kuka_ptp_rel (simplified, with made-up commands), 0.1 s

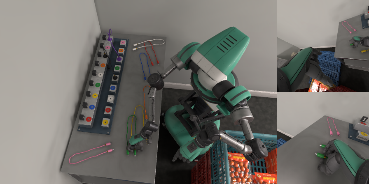R joints 80 2 -73 63 25 -69 103, 684 95 6, 24 40 -88, 86 -51 0, 11, tips 17 28 107, 18 66 108, 6 44 74, -10 40 66, -22 39 60. L joints 113 65 -61 101 81 -97 33, 519 310 316, 0 0 -100, -100 0 0, 72, tips 15 12 123, 16 -105 124, 6 -43 74, -10 -40 66, -22 -39 60. Torso joints 191. Base. Camera 846 467 1412, -25 -45 -86, -86 51 -2

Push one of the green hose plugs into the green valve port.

R: PTP_REL {A1 -0.11, A2 -0.13, A3 -0.04, A4 -0.24, A5 -0.12, A6 0.17, A7 0.04}
R: GRIP(11.6)
L: GRIP(71.7)
